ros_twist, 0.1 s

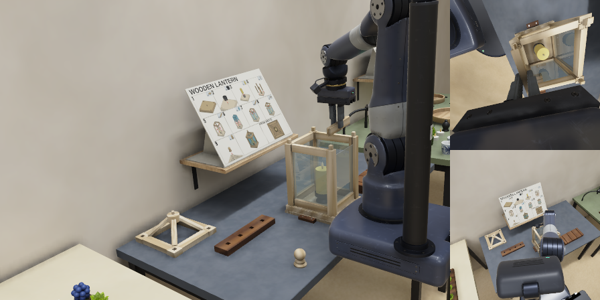R 309 -178 1049, 1 -5 -100, 100 0 1, 13. Base. Camera -384 1112 1462, 65 -70 -31, -75 -65 -9

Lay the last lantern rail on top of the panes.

twist: {linear: {x: -0.014, y: -0.021, z: -0.081}, angular: {x: 0.03, y: 0.00, z: -0.01}}
gripper: {position: 0.000}
cmd_vel: {linear: {x: 0.000, y: 0.000}, angular: {z: 0.00}}
